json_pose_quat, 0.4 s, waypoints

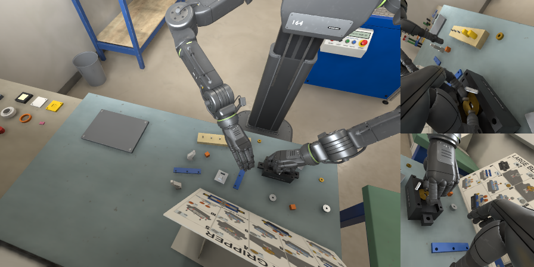R 565 -135 80, 13 18 -98, 69 70 22, 81, tips 13 -10 103, 18 89 104, 3 90 105, -11 90 102, -24 88 86. L 555 -4 30, 21 1 -98, 2 100 1, 17, tips 13 -18 91, 14 -58 92, 5 -37 56, -8 -35 51, -18 -34 46. Base. Camera 894 -164 677, -52 -18 -84, -30 95 -1
{"right": {"position": [0.565, -0.135, 0.080], "rotation": [0.025, 0.375, 0.920, 0.107], "gripper": 0.081, "thumb": [0.013, -0.010, 0.103], "index": [0.018, 0.089, 0.104], "middle": [0.003, 0.090, 0.105], "ring": [-0.011, 0.090, 0.102], "little": [-0.024, 0.088, 0.086]}, "left": {"position": [0.555, -0.004, 0.030], "rotation": [0.107, 0.009, 0.994, 0.005], "gripper": 0.017, "thumb": [0.013, -0.018, 0.091], "index": [0.014, -0.058, 0.092], "middle": [0.005, -0.037, 0.056], "ring": [-0.008, -0.035, 0.051], "little": [-0.018, -0.034, 0.046]}, "base": [0.000, 0.000, 0.000]}

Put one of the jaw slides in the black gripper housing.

{"left": {"gripper": 0.024, "thumb": [0.013, -0.014, 0.091], "index": [0.013, -0.064, 0.092], "middle": [0.005, -0.037, 0.059], "ring": [-0.008, -0.035, 0.052], "little": [-0.018, -0.034, 0.047]}}
